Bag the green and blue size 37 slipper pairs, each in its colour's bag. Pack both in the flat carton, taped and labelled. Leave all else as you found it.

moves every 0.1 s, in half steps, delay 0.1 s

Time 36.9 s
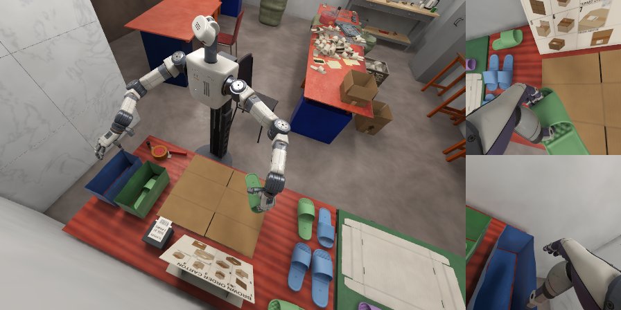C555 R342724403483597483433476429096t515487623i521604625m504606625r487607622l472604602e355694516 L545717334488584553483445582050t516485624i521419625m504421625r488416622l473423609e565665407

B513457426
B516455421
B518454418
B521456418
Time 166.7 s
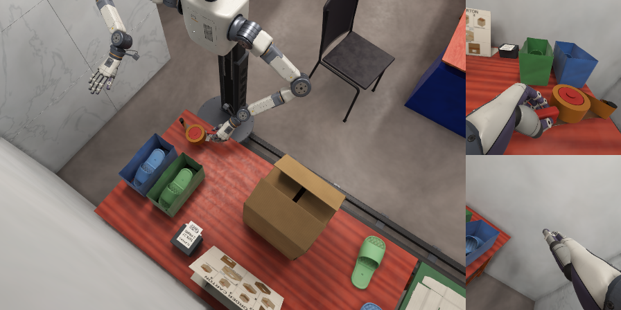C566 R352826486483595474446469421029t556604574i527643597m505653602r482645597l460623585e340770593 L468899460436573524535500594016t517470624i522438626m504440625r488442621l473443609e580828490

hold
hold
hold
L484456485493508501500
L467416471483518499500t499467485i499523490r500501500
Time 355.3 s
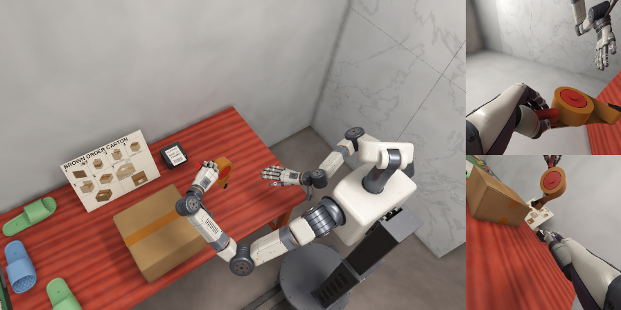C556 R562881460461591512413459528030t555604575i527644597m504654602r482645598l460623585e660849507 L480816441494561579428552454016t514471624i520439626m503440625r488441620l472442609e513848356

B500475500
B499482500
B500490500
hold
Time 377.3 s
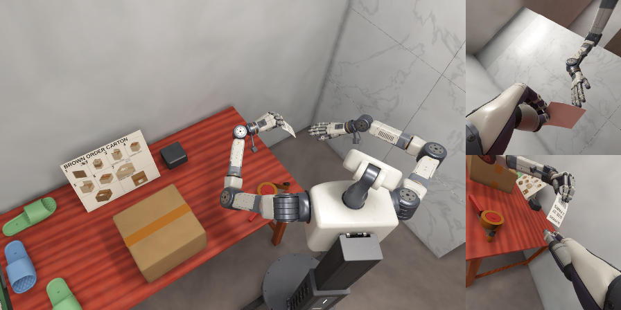C556 R624866514486599504405485528030t555604575i527644597m504654602r482645598l460623585e717814456 L562840521574551544444583498000t516458624i521447625m504449625r488455620l472451609e501860426

B484527521
B481535528
B478542533
B475548538
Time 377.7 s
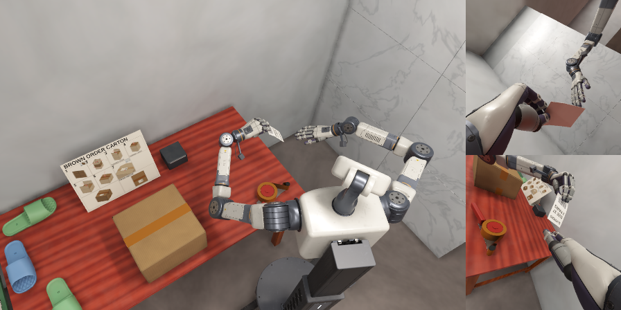C556 R600866507486599503403485520030t555604575i527644597m504654602r482645598l460623585e697814456 L537840509570551549444583494000t516458624i521447625m504449625r488455620l472451609e484860410

B473555542
B473561545
B474566548
B475568549
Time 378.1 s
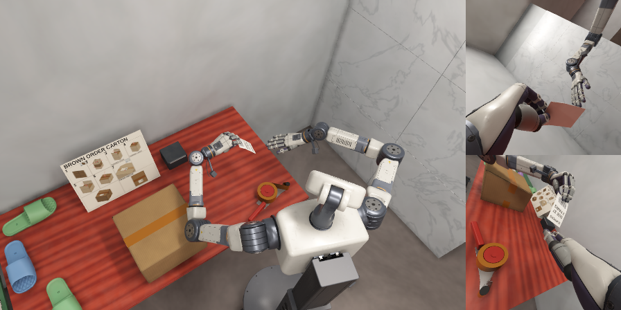C556 R560866492485599501401485508030t555604575i527644597m504654602r482645598l460623585e662814455 L497840487563551558445583487000t516458624i521447625m504449625r488455620l472451609e456860382

B476569550
B479571550
B483569549
B486568547
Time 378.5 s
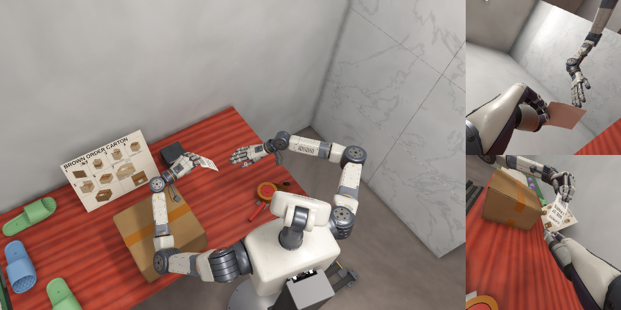C556 R514866473486599499401486494030t555604575i527644597m504654602r482645598l460623585e621814451 L453840459555551566448583480000t516458624i521447625m504449625r488455620l472451609e428860350

B488564545
B491558540
R504500500500500500500 B494552536
B497544531
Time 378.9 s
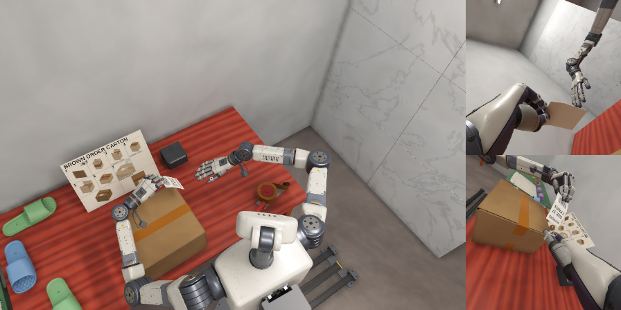C556 R477866455486599498403486482030t555604575i527644597m504654602r482645598l460623585e586814446 L417840434547551572451583474000t516458624i521447625m504449625r488455620l472451609e406860323

B498536525
B499527519
B499518513
B500508506
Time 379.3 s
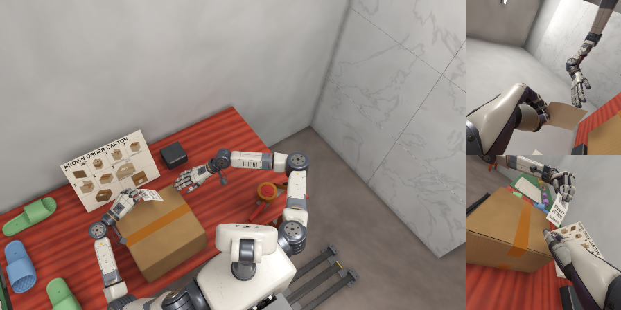C556 R458866446487599497404486477030t555604575i527644597m504654602r482645598l460623585e568814443 L400840421542551575452583471000t516458624i521447625m504449625r488455620l472451609e396860309

Lt500490497m501506497r500499500
hold
hold
hold
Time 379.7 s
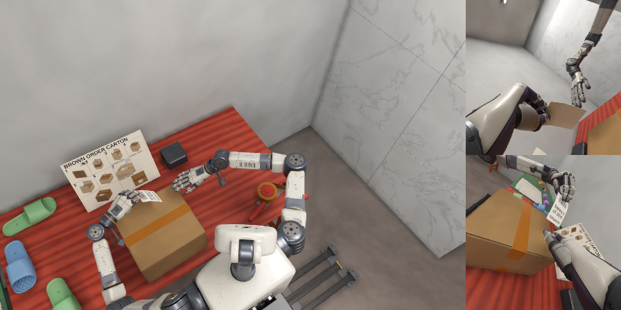C556 R459866447486599496404486477030t555604575i527644597m504654602r482645598l460623585e568814443 L401840422542551575452583470000t515459624i521447625m505449625r488454620l472451609e396860309

hold
L499538497502506510500
L503574499504512520500
L504596497504514524500
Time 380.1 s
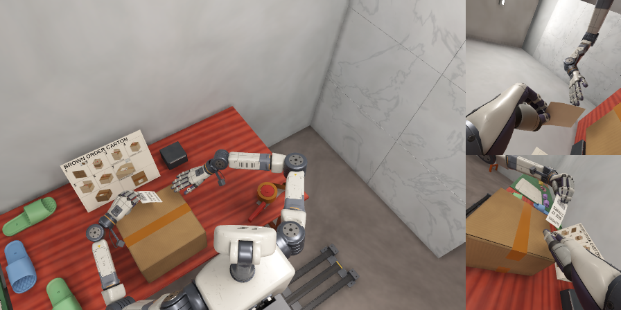C556 R458866446486599497404486477030t555604575i527644597m504654602r482645598l460623585e568814443 L400846421542553574446580473000t515459624i521447625m505449625r488454620l472451609e396860310

R495502497 L500590496505512521500
R469514478 L493576492503506513500
R439528456 L489562490501504507500
R423540444 L485550490
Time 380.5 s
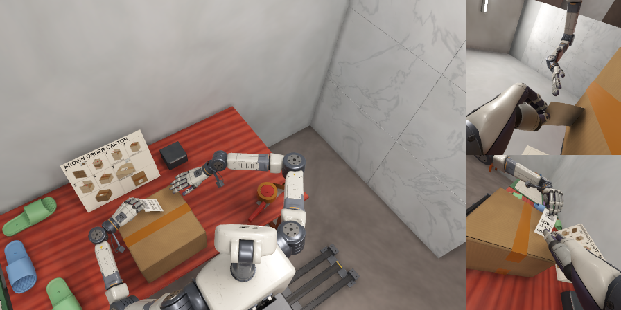C556 R453869442486599496404486477030t555604575i527644597m504654602r482645598l460623585e563816443 L400862420540555573437575478000t515459624i521447625m505449625r488454620l472451609e398862310

R422546446e425516503 L483542489
R429552454 L483538489
R439554461 L486532488
R461550474 L490520493
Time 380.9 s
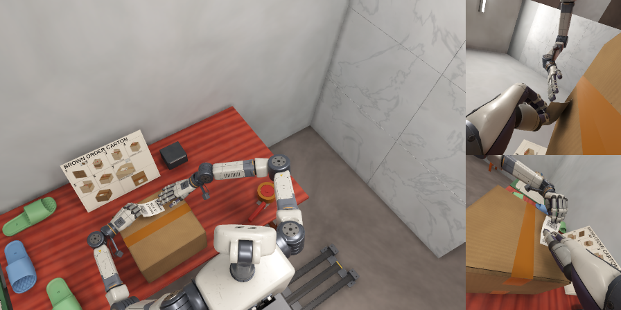C556 R439878433487599496404486477030t555604575i527644597m504654602r482645598l460623585e548820443 L396870417540555573437574478000t515459624i521447625m505449625r488454620l472451609e399863310

R481548484
R491542496
R496540496
R496526498
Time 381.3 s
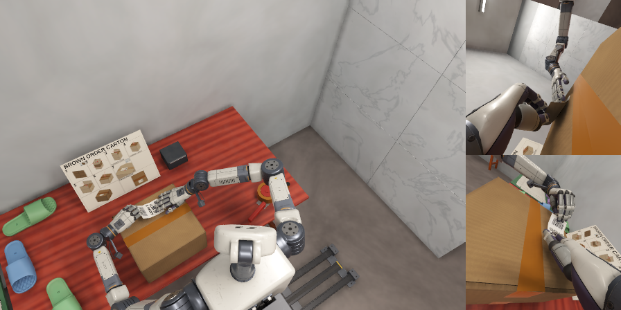C556 R436887430486599497404486476030t555604575i527644597m504655601r482645598l460623585e545825441 L396871417540555573437574478000t516459624i521447625m505449625r488454620l472451609e399863310

hold
Rm500497503
hold
hold
